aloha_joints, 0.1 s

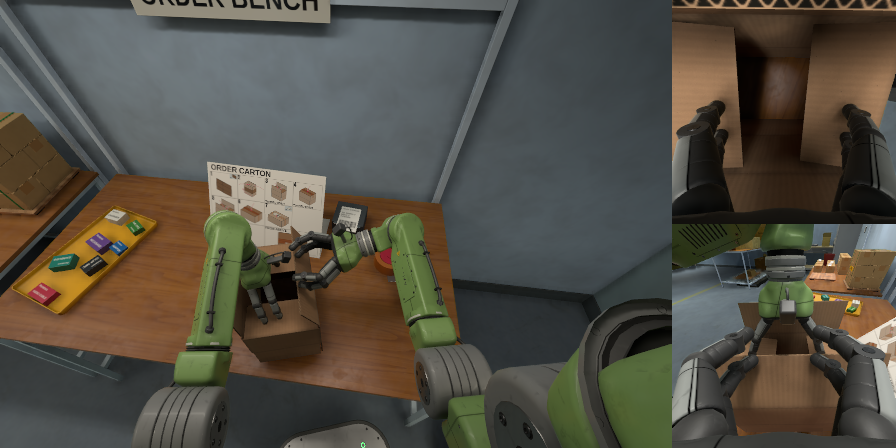R joints 5 -21 72 42 114 -118 41, 478 6 308, 0 96 -28, 100 0 0, 65, tips 18 -40 147, 18 40 147, -18 40 146, -18 -40 146. L joints -10 -20 76 49 56 -130 58, 482 89 208, 0 -16 -99, -100 1 0, 126, tips 18 74 147, 18 -74 147, -18 -77 145, -18 79 145. Torso joints 809. Base. Camera 107 -15 891, 63 -11 -77, -18 -98 0
[-0.167, -0.348, 1.326, 0.851, 0.978, -2.261, 1.009, 1.00, 0.018, 0.074, 0.147, 0.018, -0.074, 0.147, -0.018, -0.077, 0.145, -0.018, 0.079, 0.145, 0.093, -0.366, 1.249, 0.741, 1.988, -2.065, 0.715, 0.51, 0.018, -0.040, 0.147, 0.018, 0.040, 0.147, -0.018, 0.040, 0.146, -0.018, -0.040, 0.146, 0.809, 0.000, 0.000, 0.000]

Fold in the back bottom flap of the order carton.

[-0.166, -0.353, 1.317, 0.860, 0.975, -2.246, 1.001, 1.00, 0.018, 0.074, 0.147, 0.018, -0.074, 0.147, -0.018, -0.073, 0.147, -0.018, 0.074, 0.147, 0.041, -0.375, 1.247, 0.767, 1.894, -1.998, 0.709, 0.51, 0.018, -0.041, 0.147, 0.018, 0.040, 0.147, -0.018, 0.040, 0.147, -0.018, -0.041, 0.147, 0.809, 0.000, 0.000, 0.000]
